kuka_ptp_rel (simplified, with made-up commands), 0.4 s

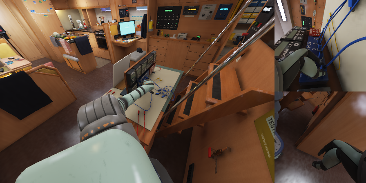R joints -27 31 -24 74 12 1 12, 133 -341 609, 0 0 -100, 99 17 0, 13, tips 13 22 105, 13 57 105, 6 37 62. L joints 14 41 8 68 1 -77 56, 405 688 906, -30 56 -78, -69 -69 -23, 3, tips 5 -25 104, 15 -44 104, 5 -38 53. Torso joints 351. Base. Head 62 42. Camera 50 70 1488, 32 66 -68, 88 -47 -3

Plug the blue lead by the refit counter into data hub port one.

R: PTP_REL {A1 0.11, A2 0.09, A3 -0.12, A4 -0.14, A5 0.06, A6 0.10, A7 0.06}
L: PTP_REL {A1 0.72, A2 -0.25, A3 -0.15, A4 -0.28, A5 -0.22, A6 -0.40, A7 0.02}
L: GRIP(0.0)
SET_base({forward 0.0, left 0.1, turn_left 0.05})
